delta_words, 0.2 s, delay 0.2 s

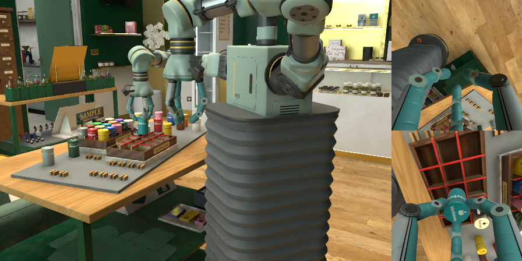R -215 302 1488, 0 100 1, -41 0 91, 37, tips 0 -26 146, 23 13 146, -24 13 146. L -29 179 890, 0 100 0, -60 0 -80, 26, tips 0 21 147, 18 -10 147, -18 -11 147. Base. Camera 470, 0 23 97, 100 0 0

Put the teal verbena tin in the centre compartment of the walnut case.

R down 6 tipnear 1 close 15t500514494i482489491m520491490 L away 1 close 1t500500501i500500500m500500500 B500500500
